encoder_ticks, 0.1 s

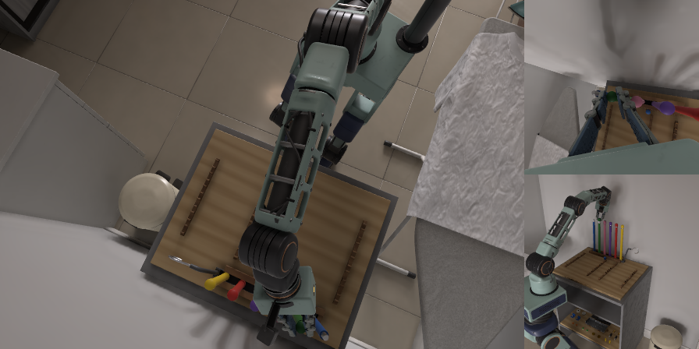R joints -8 45 14 53 16 59 -24, 715 296 346, 28 49 -82, 61 -75 -24, 21. Torso joints 394. Base. Camera 647 159 1100, -17 -14 -97, -60 80 -1
1955,2557,2206,2646,2230,2720,1771,21,394,0,0,2048

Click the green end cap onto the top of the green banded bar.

1894,2559,2159,2615,2163,2742,1814,0,394,0,0,2048
